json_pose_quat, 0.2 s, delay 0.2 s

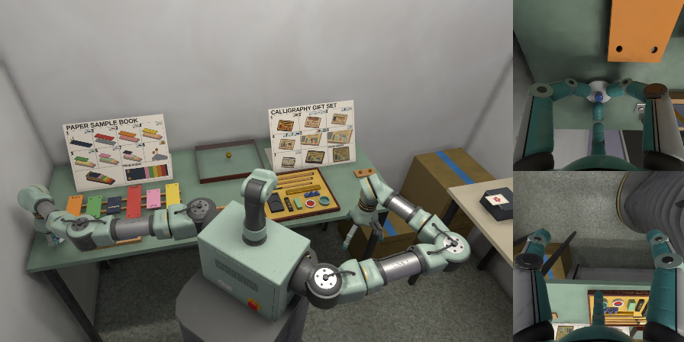R 401 -202 109, 0 0 -100, -32 95 0, 142, tips 0 -82 147, 71 41 147, -71 41 147. L -204 770 11, 0 0 -100, 98 -21 0, 25, tips 0 21 133, 18 -10 133, -17 -11 133. Base. Camera -493 -338 1159, 62 41 -67, 56 -83 1
{"right": {"position": [0.401, -0.202, 0.109], "rotation": [0.000, 0.163, -0.987, 0.002], "gripper": 0.142, "thumb": [0.000, -0.082, 0.147], "index": [0.071, 0.041, 0.147], "middle": [-0.071, 0.041, 0.147]}, "left": {"position": [-0.204, 0.770, 0.011], "rotation": [0.002, 0.777, 0.630, 0.000], "gripper": 0.025, "thumb": [0.000, 0.021, 0.133], "index": [0.018, -0.010, 0.133], "middle": [-0.017, -0.011, 0.133]}, "base": [0.000, 0.000, 0.000]}

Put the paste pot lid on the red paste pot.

{"right": {"position": [0.401, -0.202, 0.110], "rotation": [0.000, 0.163, -0.987, 0.001]}, "left": {"position": [-0.205, 0.770, 0.011], "gripper": 0.016, "thumb": [0.000, 0.015, 0.133], "index": [0.014, -0.008, 0.132], "middle": [-0.014, -0.007, 0.133]}}
